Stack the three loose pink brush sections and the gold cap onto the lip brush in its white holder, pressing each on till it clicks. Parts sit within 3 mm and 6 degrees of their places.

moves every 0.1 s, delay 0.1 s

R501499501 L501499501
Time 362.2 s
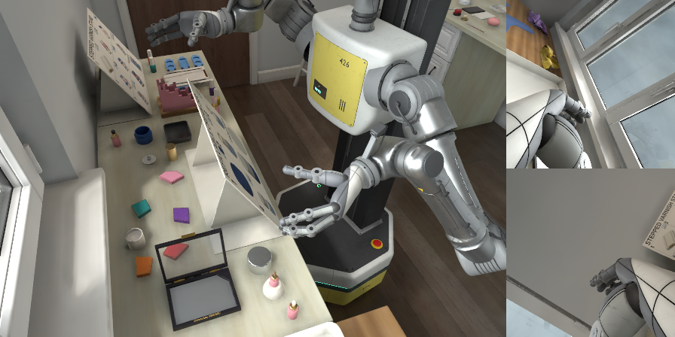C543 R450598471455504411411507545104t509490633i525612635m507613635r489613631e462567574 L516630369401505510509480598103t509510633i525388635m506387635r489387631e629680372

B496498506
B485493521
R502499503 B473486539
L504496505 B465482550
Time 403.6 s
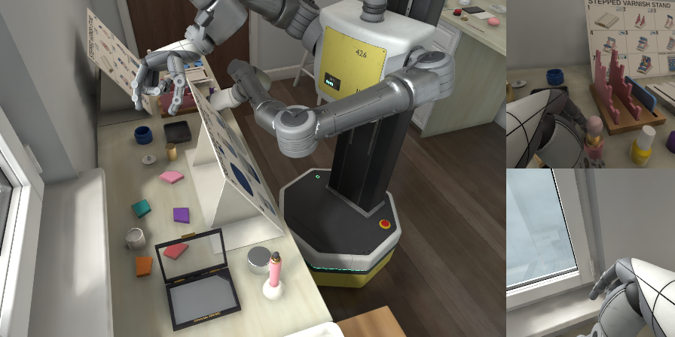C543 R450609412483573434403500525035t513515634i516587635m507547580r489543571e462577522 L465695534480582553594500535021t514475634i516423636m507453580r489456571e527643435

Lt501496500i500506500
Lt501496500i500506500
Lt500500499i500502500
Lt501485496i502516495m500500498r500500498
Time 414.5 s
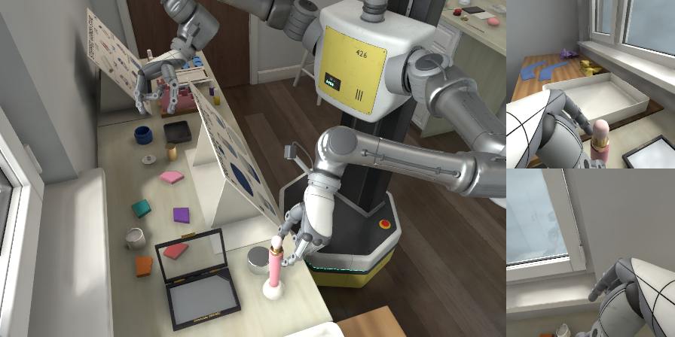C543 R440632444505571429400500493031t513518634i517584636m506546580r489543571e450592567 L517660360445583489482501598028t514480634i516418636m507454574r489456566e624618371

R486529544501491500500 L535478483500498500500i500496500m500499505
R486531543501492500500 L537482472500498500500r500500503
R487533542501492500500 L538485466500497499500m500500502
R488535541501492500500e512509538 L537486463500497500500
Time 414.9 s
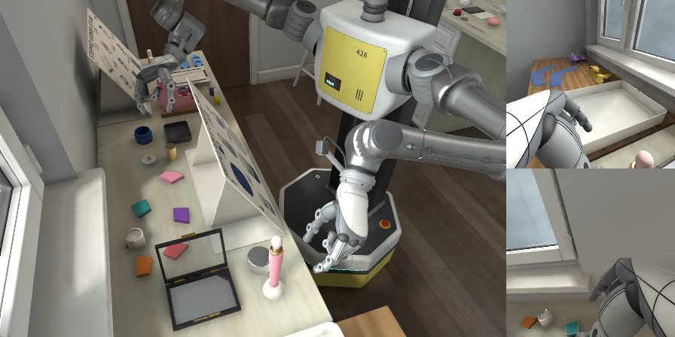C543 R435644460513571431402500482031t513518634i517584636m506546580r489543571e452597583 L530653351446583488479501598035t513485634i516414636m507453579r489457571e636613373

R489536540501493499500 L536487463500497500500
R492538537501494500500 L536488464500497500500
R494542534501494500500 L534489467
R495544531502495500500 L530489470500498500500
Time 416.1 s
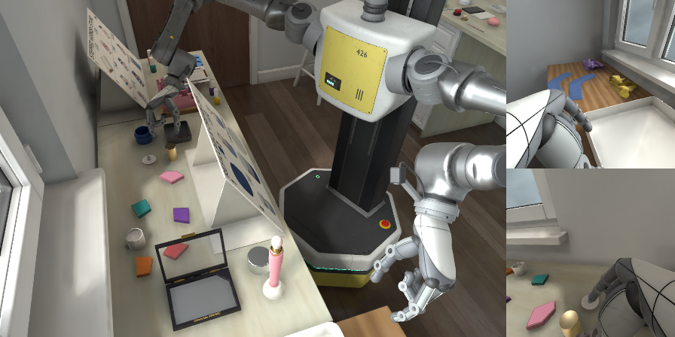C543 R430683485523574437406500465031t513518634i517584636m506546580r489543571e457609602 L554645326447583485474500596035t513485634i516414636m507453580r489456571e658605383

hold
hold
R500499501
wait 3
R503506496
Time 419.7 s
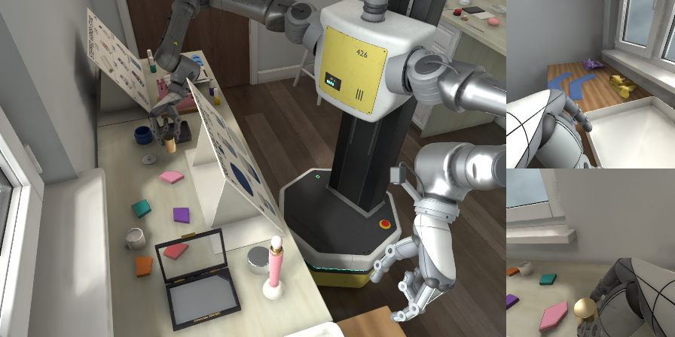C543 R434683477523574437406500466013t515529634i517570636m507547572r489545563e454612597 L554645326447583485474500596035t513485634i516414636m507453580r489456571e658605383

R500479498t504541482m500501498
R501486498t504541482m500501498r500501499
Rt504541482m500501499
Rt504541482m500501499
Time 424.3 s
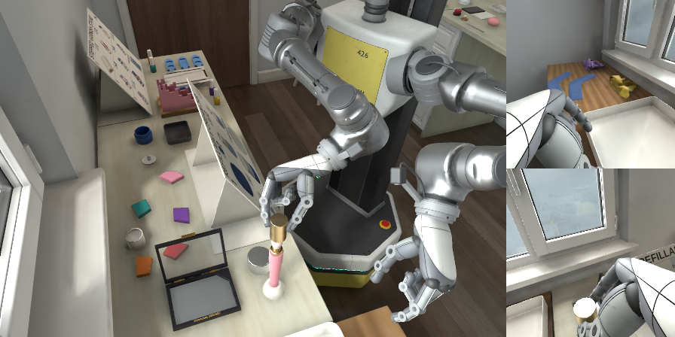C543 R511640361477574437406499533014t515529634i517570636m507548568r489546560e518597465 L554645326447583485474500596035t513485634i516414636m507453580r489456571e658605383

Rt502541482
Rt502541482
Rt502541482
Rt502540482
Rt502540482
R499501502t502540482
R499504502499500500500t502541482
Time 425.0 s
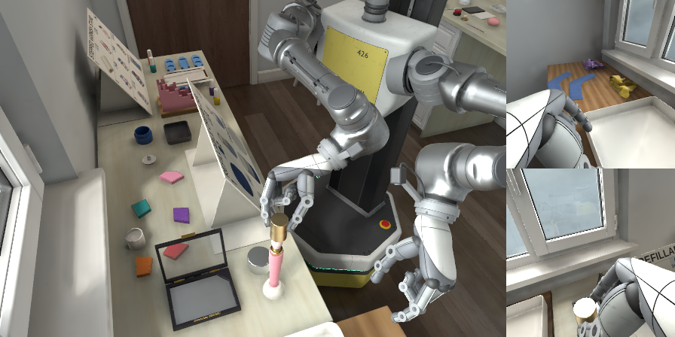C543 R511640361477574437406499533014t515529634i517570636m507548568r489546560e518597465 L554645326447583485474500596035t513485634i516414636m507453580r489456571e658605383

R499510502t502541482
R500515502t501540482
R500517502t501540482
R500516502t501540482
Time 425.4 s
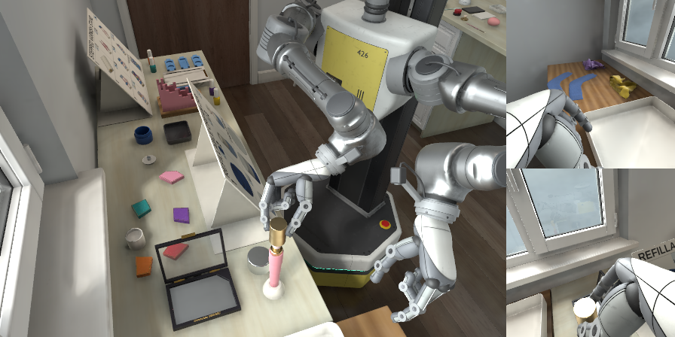C543 R511645361477574436406499533014t515529634i517570636m507548568r489546560e517599464 L554645326447583485474500596035t513485634i516414636m507453580r489456571e658605383

R500512502t501541482
R500509502t501541482
R500506502t501540482
R500504502t501540482
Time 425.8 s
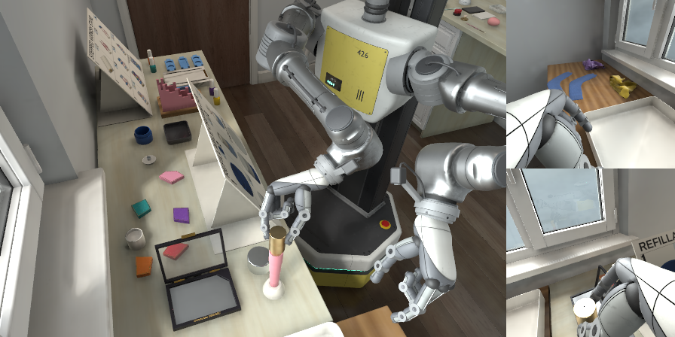C543 R511651361477574436406499533014t515529634i517570636m507548568r489546560e517602464 L554645326447583485474500596035t513485634i516414636m507453580r489456571e658605383

R500503502t501540482
R500504502t501541482
R500504502t501541482
R500504502t501540482i508457477
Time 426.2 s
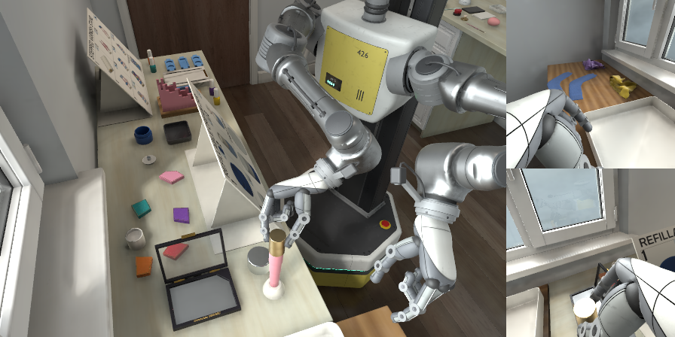C543 R511653361477574436406499533014t515529634i517570636m507548568r489546560e516604463 L554645326447583485474500596035t513485634i516414636m507453580r489456571e658605383

R500506502t501540482
R500507501t501540482
Rt501541482
Rt500540482i507457478
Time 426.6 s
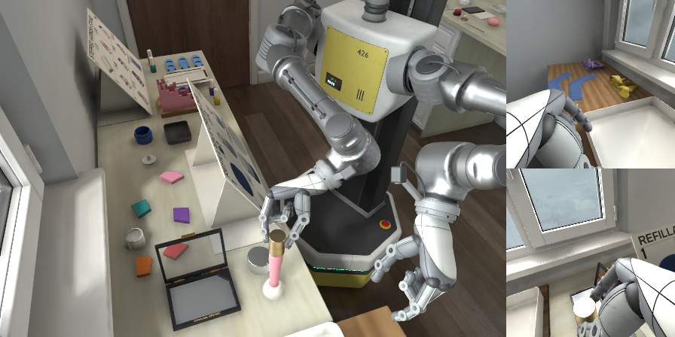C543 R511654361477573436406499534014t515530634i517570635m507548568r489546560e516604463 L554644326447583485474500596035t513485634i516414636m507453580r489456571e658605383

R500502501t500540482
R500498501t500540482
R500496501t501540482
R500494502t501540482
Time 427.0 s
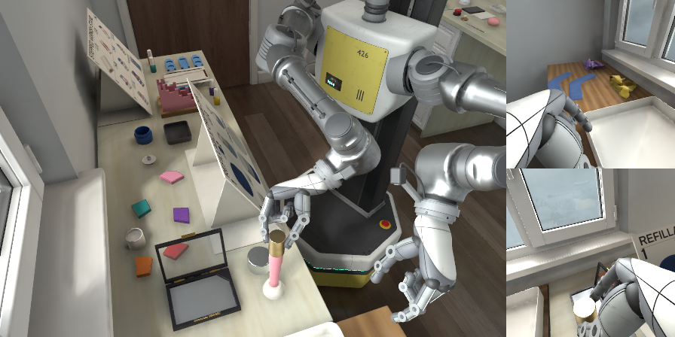C543 R511653361477574436406499533014t515530634i518571636m507548568r489546560e516604463 L554645326447583485474500596035t513485634i516414636m507453580r489456571e658605383

Rt501540482
Rt501540482
Rt501540482
Rt501540482
Rt501540482
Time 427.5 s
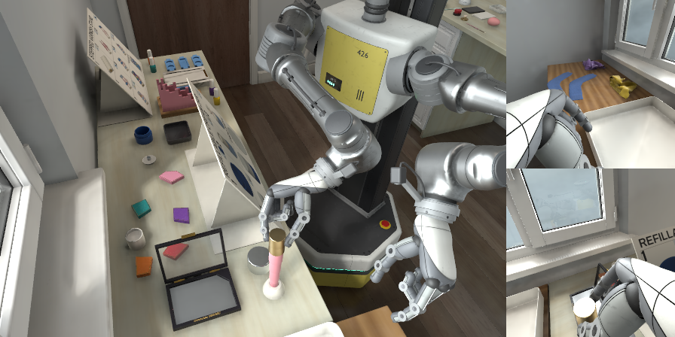C543 R511652361477574436406499533014t515530634i518571636m507548568r489546560e516603464 L554645326447583485474500596035t513485634i516414636m507453580r489456571e658605383

Rt501540482
R500498502t501540482
Rt501540482
Rt500540482
Rt500540482
Rt500540482
Rt500540482
R500500502t500540482
R500502502t500540482
R500503502t500540482
Rt500540482
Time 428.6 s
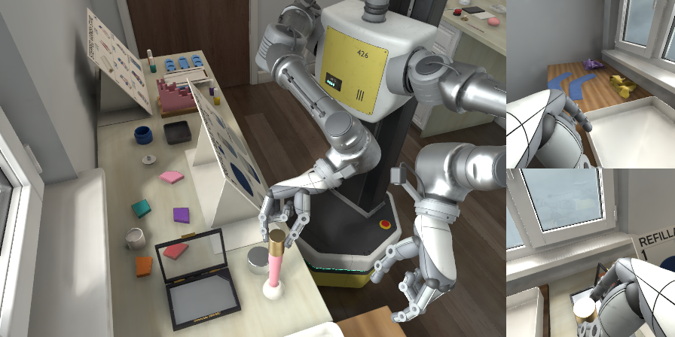C543 R511653361477574436406499533014t515530634i518571636m507548568r489546560e516604464 L554645326447583485474500596035t513485634i516414636m507453580r489456571e658605383

Rt500540482
Rt500540482
Rt500540482
Rt499521493i503476492
Rt500499500i500499500
Ri500501500
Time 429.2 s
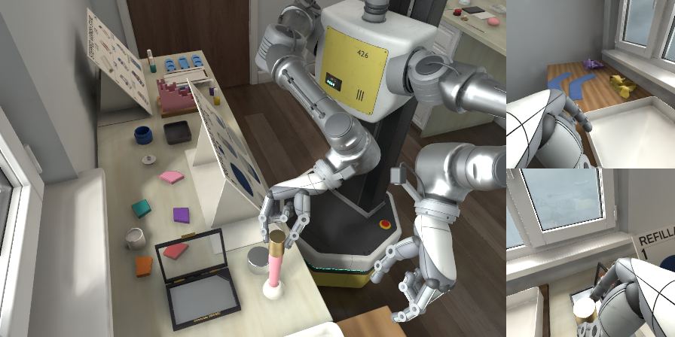C543 R511653361477574436406499533015t515529634i518570636m507548568r489546560e516604464 L554645326447583485474500596035t513485634i516414636m507453580r489456571e658605383

Ri500501500
Rt500501500i500501500
Rt500500499
Rt499496500i500504500m500500501
Rt499492500i500509499m500499506r500498505
Rt498491500i499511499m500498508r500497507
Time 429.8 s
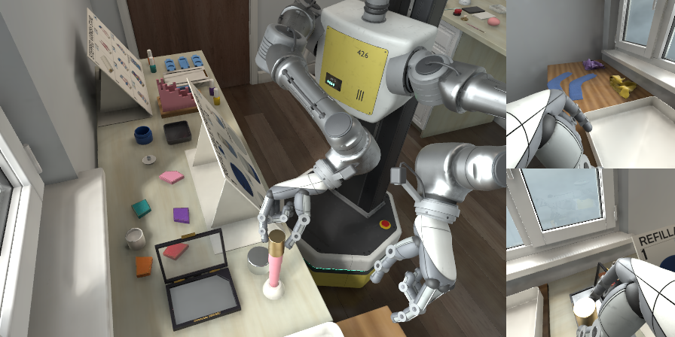C543 R511653361477574436406499533019t515526634i517574636m507548568r489546560e516604464 L554645326447583485474500596035t513485634i516414636m507453580r489456571e658605383

Rt499491500i499511500m500499508r500498507
Rt498491500i499510500m500500506r500500506
Rt498490500i499510500r500500504
Rt498490500i500510500m500500502
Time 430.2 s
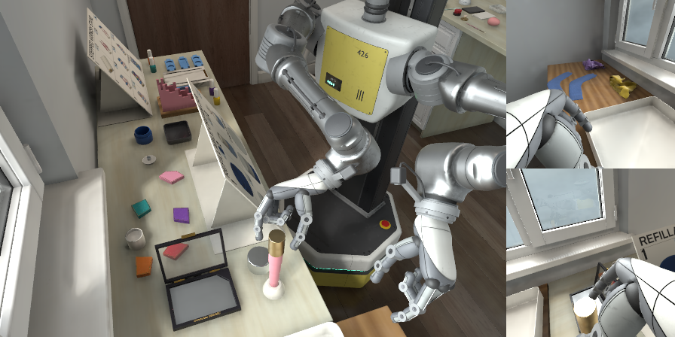C543 R511653361477574436406499533036t513515634i516588636m507547578r489543569e516604464 L554645326447583485474500596035t513485634i516414636m507453580r489456571e658605383

Rt499491500i500508500
Rt499495500i500504500
hold
R501496506m500500501
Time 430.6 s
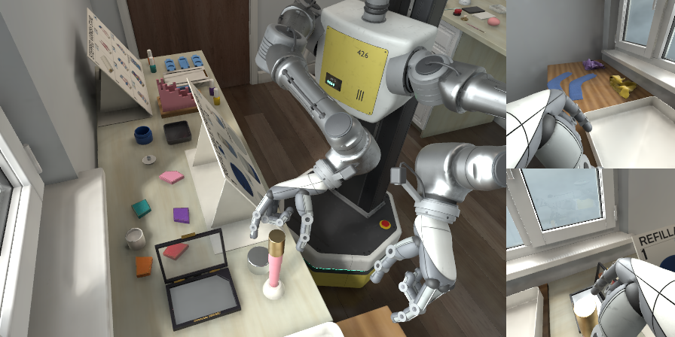C543 R511653361477574436406499533053t511504634i516599635m507547579r489543571e516604464 L554645326447583485474500596035t513485634i516414636m507453580r489456571e658605383

R503490512
R502481519500501500500
R500471525500502500500
R491464522500503499500
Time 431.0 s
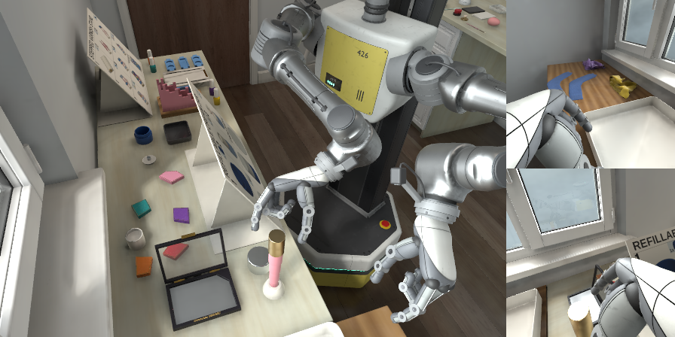C543 R512649365476573436406499534053t511503634i516599635m507547580r489543571e513600465 L554645326447583485474500597035t513485634i516414636m507453580r489456571e658605383

R478459513500505499500
R468457506501506500500
R465456503501506500500
R466458503500505500500
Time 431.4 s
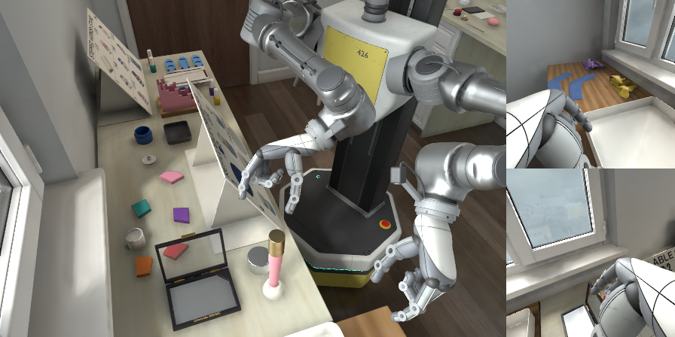C543 R501631371472574438409499541053t511503634i516599635m507547580r489543571e507588471 L554645326447583485474500597035t513485634i516414636m507453580r489456571e658605383

R469461503499504500500
R473467503499503501500
R480475503500502501500
R488484502
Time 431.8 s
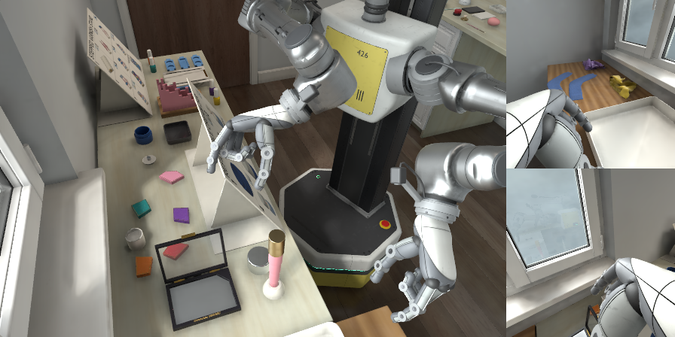C543 R490617371469574440411500545053t511503634i516599635m507547580r489543571e507584473 L554645326447583485474500596035t513485634i516414636m507453580r489456571e658605383

hold
R499498502
hold
hold
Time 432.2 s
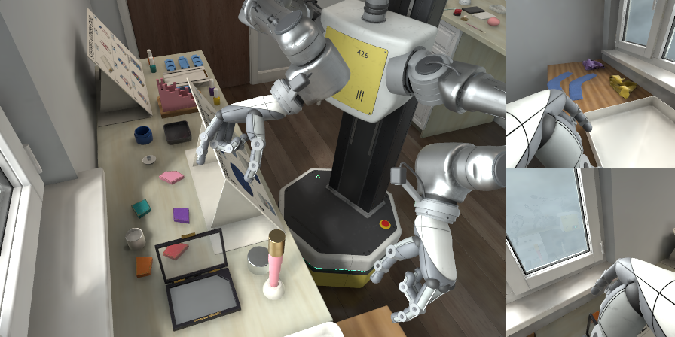C543 R487613371469574440411499546053t511503634i516599635m507547580r489543571e507582474 L554645326447583485474500596035t513485634i516414636m507453580r489456571e658605383

hold
hold
hold
hold
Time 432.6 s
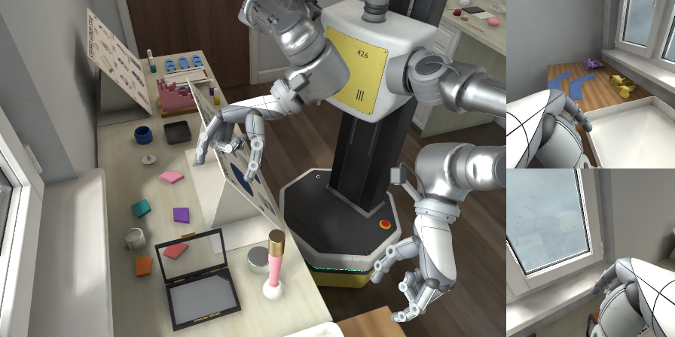C543 R487613372468574440411499546053t511503634i516599635m507547580r489543571e507582474 L554645326447583485474500596035t513485634i516414636m507453580r489456571e658605383

hold
hold
hold
hold
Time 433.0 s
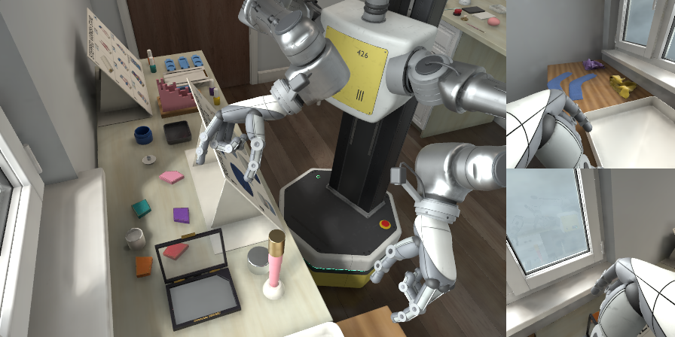C543 R487613372468574440411499546053t511503634i516599635m507547580r489543571e507582474 L554645326447583485474500596035t513485634i516414636m507453580r489456571e658605383

done
